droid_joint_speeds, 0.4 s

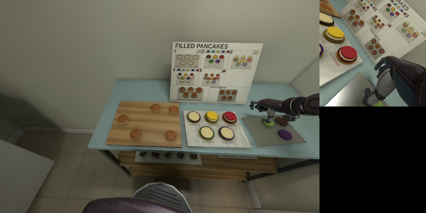R joints 81 66 -90 83 101 -46 -22, 550 -322 61, 0 1 -100, 84 54 1, 35, tips 13 7 94, 13 72 94, 5 37 62, -8 34 55, -18 33 50. Torso joints 642. Base. Camera 124 18 508, 61 18 -77, 28 -96 0

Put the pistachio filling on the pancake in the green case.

[-0.10, -0.03, -0.09, -0.49, 0.09, 0.20, -0.01, 0.56, 0.000, 0.000, 0.000, 0.000, 0.000, 0.000, 0.000, 0.000, 0.000, 0.000, 0.000, 0.000, 0.000, 0.000, 0.000, 0.003, 0.000, 0.000, 0.000]
